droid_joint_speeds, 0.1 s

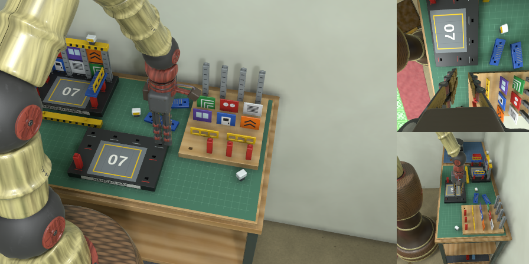R joints 16 9 38 103 1 30 -104, 498 -126 138, -1 1 -100, 100 -4 -1, 30. Torso joints 289. Base. Camera -283 -338 1094, 64 10 -76, 16 -99 1

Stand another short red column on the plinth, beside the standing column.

[0.37, 0.28, -0.11, -0.35, 0.00, 0.19, -0.37, 0.77, 0.000, 0.000, 0.000, 0.00]
